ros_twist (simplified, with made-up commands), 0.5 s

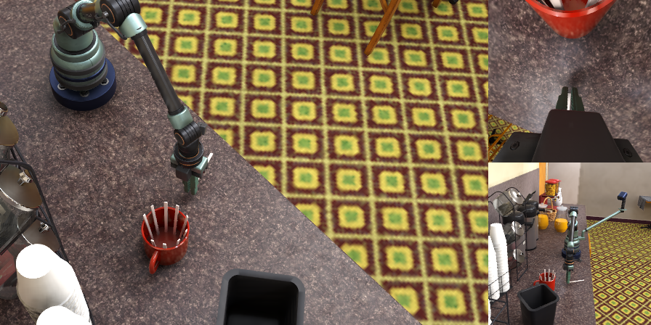R 426 -153 32, 7 -2 -100, -100 -5 -6, 7. Camera 789 -839 1446, -17 50 -85, 89 45 9

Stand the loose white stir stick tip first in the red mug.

twist: {linear: {x: 0.059, y: -0.063, z: 0.200}, angular: {x: -0.37, y: -0.57, z: 0.48}}
gripper: {position: 0.000}
